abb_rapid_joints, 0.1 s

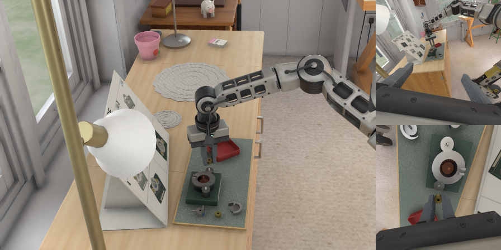R joints -60 133 39 66 -59 75 -101, 523 -419 77, -1 0 -100, 96 29 -1, 15. L joints 42 48 -6 99 -56 88 -71, 425 202 253, 5 -96 -27, -90 7 -44, 110. Torso joints 218. Base. Camera 487 714 1015, 7 -81 -58, -100 -4 -5
T_ROB_R: MoveAbsJ [-60.0,133.4,39.2,65.6,-59.1,75.2,-101.0], vmax, fine, tool0;
T_ROB_R: g_MoveTo 15.5;
T_ROB_L: MoveAbsJ [41.9,47.6,-5.5,99.4,-56.3,88.3,-70.9], vmax, fine, tool0;
T_ROB_L: g_MoveTo 110.0;
Set_torso [218.4];
Set_base [0.0,0.0,0.0];

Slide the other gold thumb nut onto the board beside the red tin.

T_ROB_R: MoveAbsJ [-62.1,133.6,35.6,62.3,-56.1,72.1,-81.1], vmax, fine, tool0;
T_ROB_R: g_MoveTo 0.0;
Set_base [-0.1,0.0,0.0];
